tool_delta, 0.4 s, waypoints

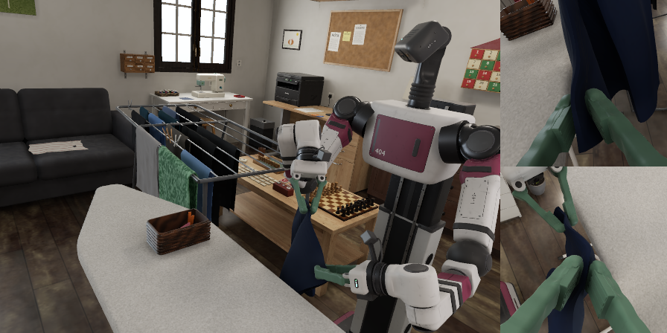R 176 374 757, 0 76 -65, -100 0 0, 4. L 210 484 658, -70 39 61, 69 13 71, 6. Camera 1413, 3 34 94, 100 -8 0

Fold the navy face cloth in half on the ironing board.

R491509483514498483501 L538510487485497493501
